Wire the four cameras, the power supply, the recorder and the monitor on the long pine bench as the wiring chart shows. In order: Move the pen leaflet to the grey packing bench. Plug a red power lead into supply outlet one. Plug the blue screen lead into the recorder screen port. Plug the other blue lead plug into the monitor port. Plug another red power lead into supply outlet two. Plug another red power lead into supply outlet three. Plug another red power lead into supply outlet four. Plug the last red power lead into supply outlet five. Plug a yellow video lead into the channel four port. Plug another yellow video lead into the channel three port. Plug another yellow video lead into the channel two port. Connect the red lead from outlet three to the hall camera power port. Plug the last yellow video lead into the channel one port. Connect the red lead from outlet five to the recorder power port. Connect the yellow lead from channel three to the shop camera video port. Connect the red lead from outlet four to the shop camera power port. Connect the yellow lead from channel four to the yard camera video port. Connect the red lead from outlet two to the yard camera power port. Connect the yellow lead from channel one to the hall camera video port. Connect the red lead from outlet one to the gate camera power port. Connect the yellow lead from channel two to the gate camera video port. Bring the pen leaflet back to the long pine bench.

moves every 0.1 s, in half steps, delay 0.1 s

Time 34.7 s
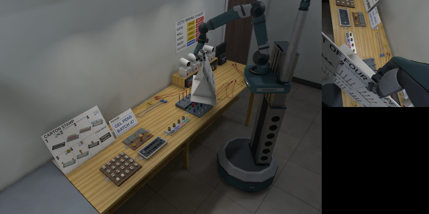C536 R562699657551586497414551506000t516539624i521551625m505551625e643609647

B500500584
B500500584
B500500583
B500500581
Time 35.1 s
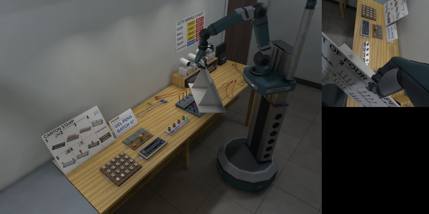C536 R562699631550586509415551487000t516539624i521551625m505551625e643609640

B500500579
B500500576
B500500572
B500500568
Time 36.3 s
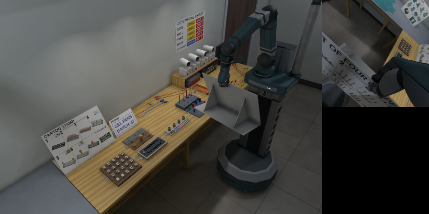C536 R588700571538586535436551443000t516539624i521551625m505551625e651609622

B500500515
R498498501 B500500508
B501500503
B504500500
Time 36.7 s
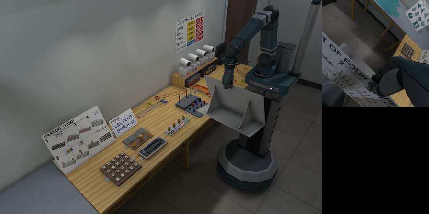C536 R592699566536586537439551440000t516539624i521551625m505551625e652609620

B509500499
B514500499
B519500500
B524500500
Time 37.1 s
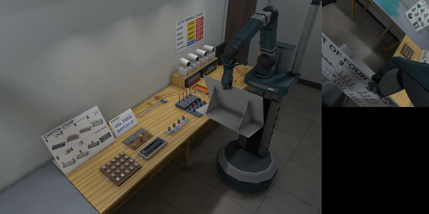C536 R590699564536586536439551440000t516539624i521551625m505551625e650609618

B529500500
B534500500
B539500500
B543500500
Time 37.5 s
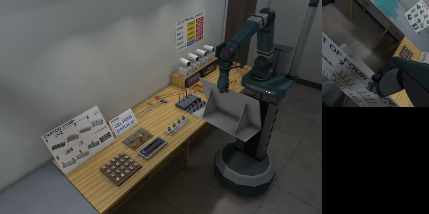C536 R580699553536586537439551440000t516539624i521551625m505551625e639609605

B546500500
B550500501
B554500501
B558500500
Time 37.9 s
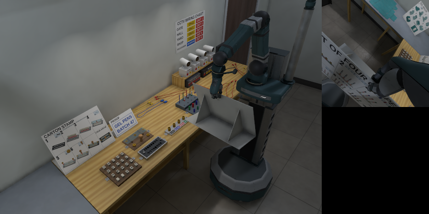C536 R568699539536586537439551440000t516539624i521551625m505551625e629609593

B561500500
B563500500
B566500500
B568500500
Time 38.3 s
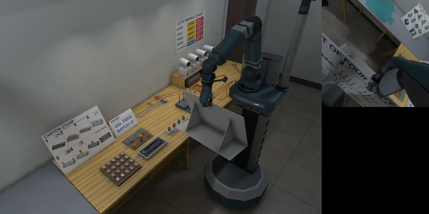C536 R551699520536586537439551440000t516539624i521551625m505551625e611609574

B571500501
B572500501
B573500500
B574500500
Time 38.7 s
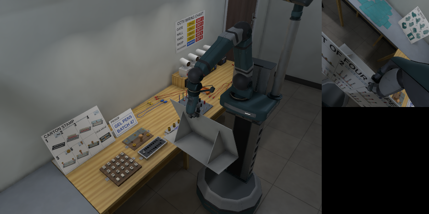C536 R530699496536586537439551440000t516539624i521551625m505551625e591609551

B574500501
B574500501
B574500500
B574500500
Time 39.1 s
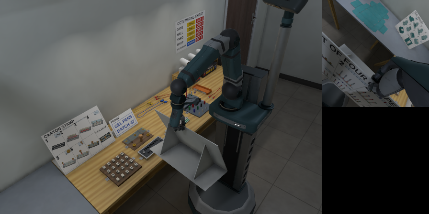C536 R509700472536586537439551440000t516539624i521551625m505551625e569609527

R500498500 B573500500
B572500500
B571500500
B569500501
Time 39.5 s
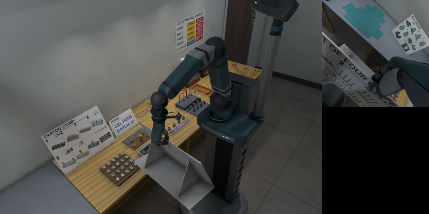C536 R488699448536586537439551440000t516539624i521551625m505551625e548609503

B566500501
B563500500
B561500500
B558500500
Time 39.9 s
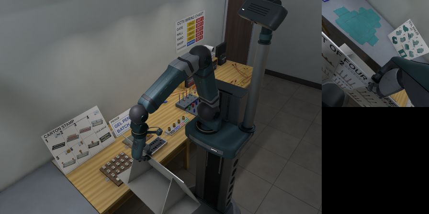C536 R469699426536586537439551440000t516539624i521551625m505551625e529609481

B554500501
B550500500
B546500500
B542500500
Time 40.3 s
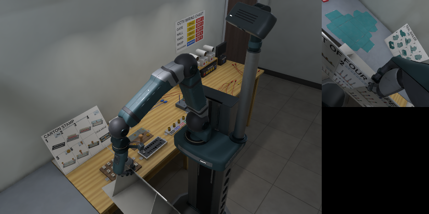C536 R453699408536586537439551439000t516539624i521551625m505551625e513609463

B538500501
B534500500
B529500500
B524500500
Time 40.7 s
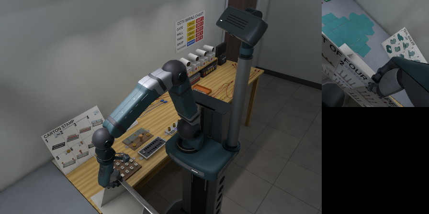C536 R440699394535586537439551439000t516539624i521551625m505551625e500609448

B520500500
B515500500
B509500500
hold
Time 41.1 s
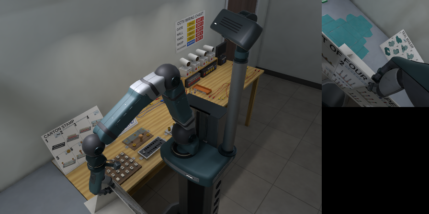C536 R436699389535586537439551439000t516539624i521551625m505551625e496609443

hold
hold
hold
hold
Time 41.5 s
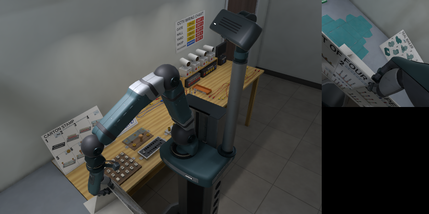C536 R435699388535586537439551439000t516539624i521551625m505551625e495609443

hold
hold
R488500504
R473502510
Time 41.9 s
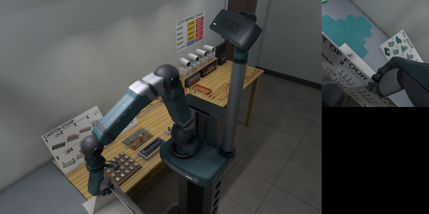C536 R435699388535586537439551439000t516539624i521551625m505551625e495609443

R451506520502498501500
R431508530
R415510535502498501500
R405512540502498501500
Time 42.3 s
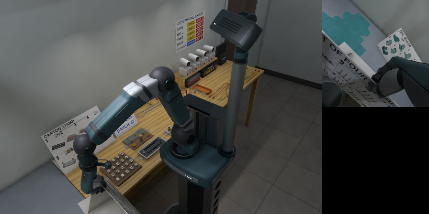C536 R425701392535586538439551439000t516539624i521551625m505552625e490611441

R400514543502498501500
R400516543501498503500
R402518543501498503500
R402520543502498501500
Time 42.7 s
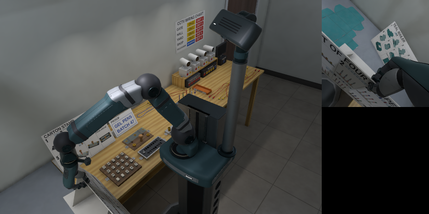C536 R404704401534585540440552440000t516539624i521551625m505551625e476616438

R400522543502498501500
R400526541
R405530540501498503500
R409538540501496503500
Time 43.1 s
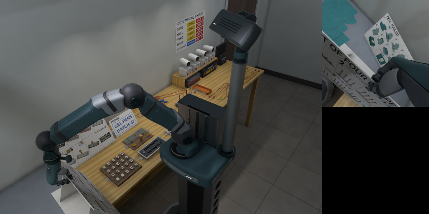C536 R383709409533585541440553440000t516539624i521551625m505551625e460626437

R417554536
R427572529
R446584522
R461588515
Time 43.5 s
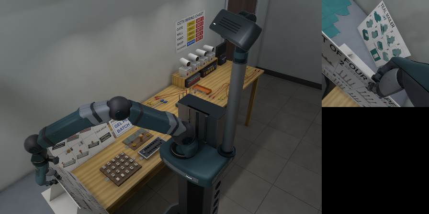C536 R363723417532585542441553439000t516539624i521551625m505551625e443644438

R476580509t504532484m500492496
R488566504500500500500
R497546501
R500528500
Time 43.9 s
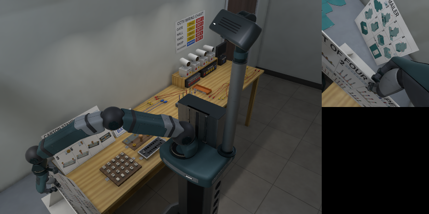C536 R358738419532585542441553439000t516539624i521551625m504551625e438651438

hold
hold
R500498500
hold
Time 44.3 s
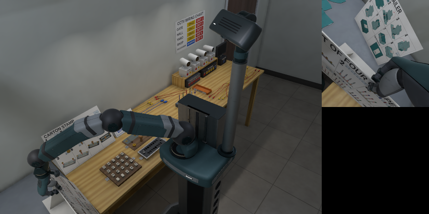C536 R358742419532585542440553439000t516539624i521551625m504551625e437653437

R500500500
R501504498
R501508498
R500508500
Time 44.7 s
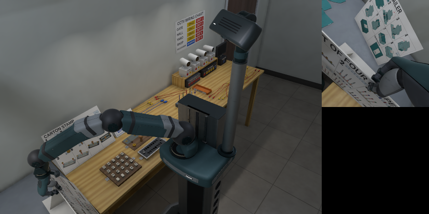C536 R358743419532585542440553439000t516539624i521551625m504551625e437653437

R500508500
R500510500
R500510500
R500508500
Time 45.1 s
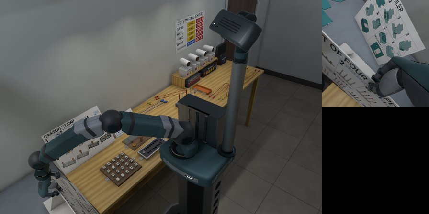C536 R358745419532585542440553439000t516539624i521551625m504551625e437654437

R502508501
R500498500
hold
R499498502
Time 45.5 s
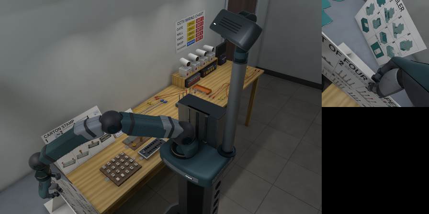C536 R358746418532585542441553439000t516539624i521551625m504552625e436655437

hold
hold
hold
R502500501t503528487i498483492m500493496
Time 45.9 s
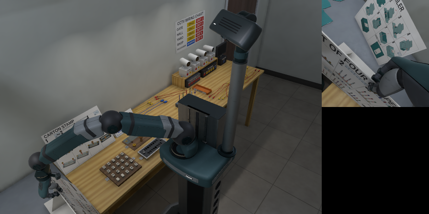C536 R358746419532585542441553439000t516539624i521551625m504552625e436655437

Rt501512496i499493497m500497499
Rt500499500i500501500m500501500
R499500502500500500500t500497500i500503500m500503500
Rt500496500i500504500m500505500
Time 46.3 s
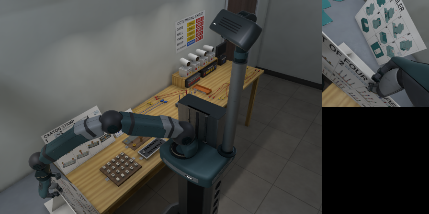C536 R358746419532585542440553439000t515538625i521552626m504552626e437655437

Rt500487500i500511499m500516500
Rt500487500i500519499
Rt500491500i500520498
Ri499515499
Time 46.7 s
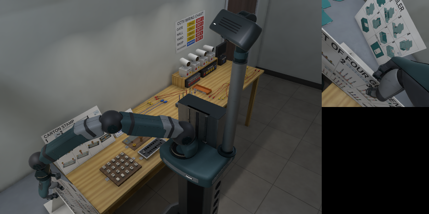C536 R358746419532585542440553439022t515528625i521563625m504565626e436655437

Ri500503500
Ri500496501m501500499
Ri500493501
Ri500495501
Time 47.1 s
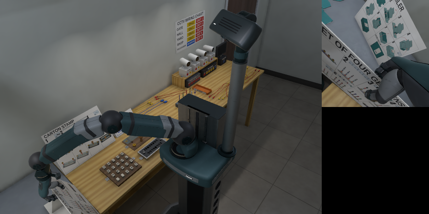C536 R358746419532585542440553439033t515524625i521574625m504570626e436655437

R499490496m500499500
R494478492
R490460486m500498500
R487444481
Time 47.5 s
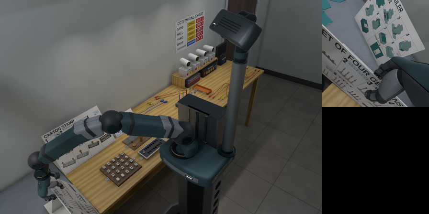C536 R358744418532585542440553439031t515524625i521570626m504570625e437655437

R490438480
R495440482500498500500
R500456487m500501500
R500472494
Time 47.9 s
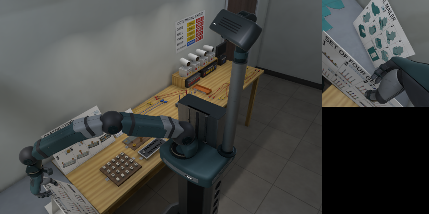C536 R355730414531585543441552439030t515524625i521569626m504569625e438654435

R501486498
hold
hold
hold
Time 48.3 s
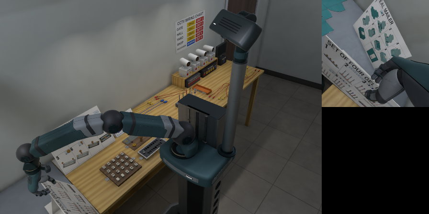C536 R356727413531585543441553439030t515524625i521569626m504570625e438653435

Rt500498501i500504501m500497499
Rt500488502i499514502m500486490
Rt500475501i496527501m501478474
Rt500469498i495529498m502477457
Rt500475497i495522496m502488462
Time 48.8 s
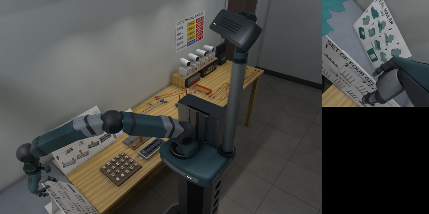C536 R356727413531585543441553439054t515502626i518595627m505547599e438653435

Rt500485497m501498479
Rm500500491
Ri500502499m500500496
Rt500503501i500496501
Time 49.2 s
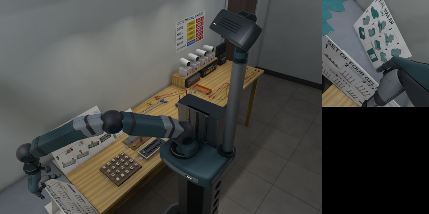C536 R356727413531585543441553439071t515488623i515604624m506544576e438653435

R500500500499508504500t500515501i500487501
R500500500495518509500t500516500i500489500
R499498502491532516500i500492499
R501496503484546522500t500508494i500492489
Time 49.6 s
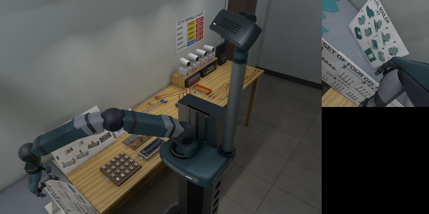C536 R356728413531587537433548443050t515502624i515591626m506544574e439651436

R501498503479556525500t501510488i501488482
R503498503475558525500t501511484i501490484
R501498503472558527500t501510487i501491491
R501500503468556525500t501511493i501490498
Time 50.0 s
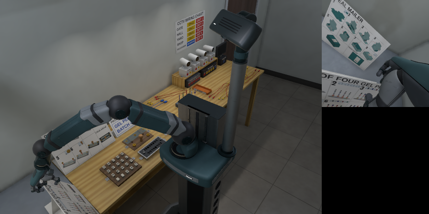C536 R355728412523597506406523476029t517516609i516577608m506544574e449636440

R504500501467554525500t501510498i501495500
R504500501463552524500t500504500i501495500
R503500503463546522500i501496500
R501500503467538518500t500499500i500496500
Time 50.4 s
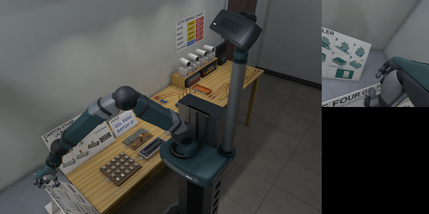C536 R355728411505597478400506507018t517524607i517570608m506544574e454630442

R499502502474528515500t500501500
R499502502482518509500t501504500
Rt500502499i500497499
R500500500497502501500t500502500i500500499
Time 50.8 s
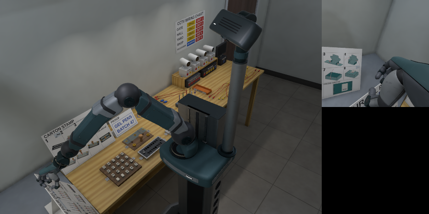C536 R355728411490592462403500525014t517526607i517566608m506544574e457627443

Rt500501499i500498499
Rt500501500i500501500
hold
B498500500
B493500500
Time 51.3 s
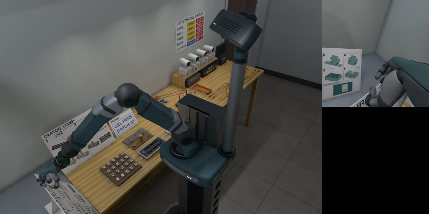C536 R355728411490592462403500525013t517527606i518566607m506544574e457627443

B487500501
R503498503 B481500502
B475500502
B469500502
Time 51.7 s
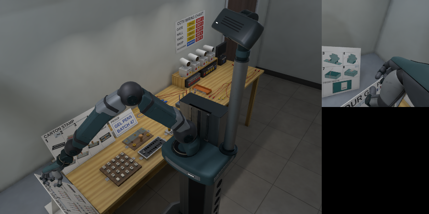C536 R358728415490592462403500525013t517527606i518566607m506544574e460627447

B464500502
B458500503
B453500503
B449500503
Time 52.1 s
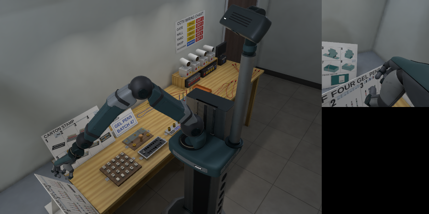C536 R369728425490592462403500524013t517527606i518566607m506544574e471627458

B445500504
B442500505
B438500504
B435500504
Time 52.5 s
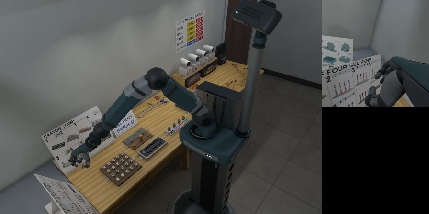C536 R385728441491592462403500523013t517527606i518566607m506544574e486627476

B432500505
B430499505
B428499505
B427500503
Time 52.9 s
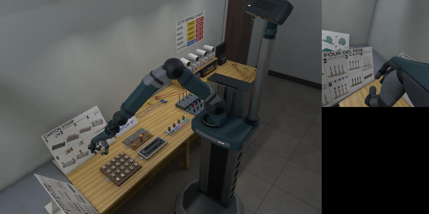C536 R405728462491592461402500522013t517527606i518566607m506544574e506627497

B426500503
B426500505
B427499506
B428499505
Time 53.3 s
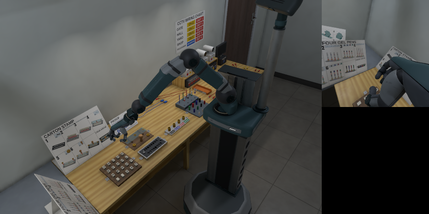C536 R426728485492592461402500520013t517527606i518566607m506544574e526627521

B429500503
B431500502
B433500505
B435500505
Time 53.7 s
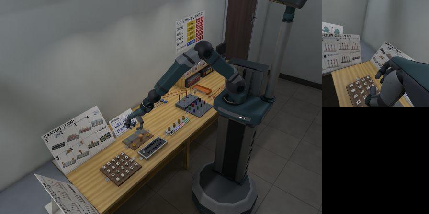C536 R446728507492592461402500519013t517527606i518566607m506544574e546627545

B439500504
B443500504
B447500504
B451500504
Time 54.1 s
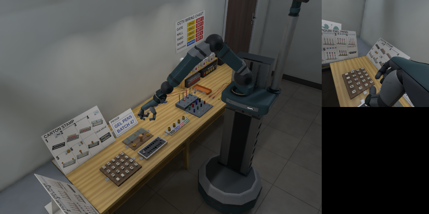C536 R463728527493592461402500518013t517527606i518566607m506544574e563627566

B456500503
B461500503
B466500502
B471500502
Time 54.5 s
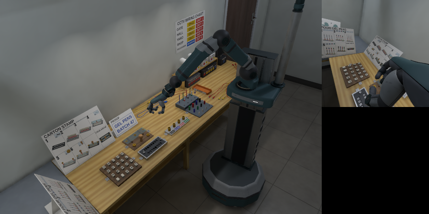C536 R476728541493592461401500517013t517527606i518566607m506544574e575627581

B477500502
B483500501
B489500500
hold
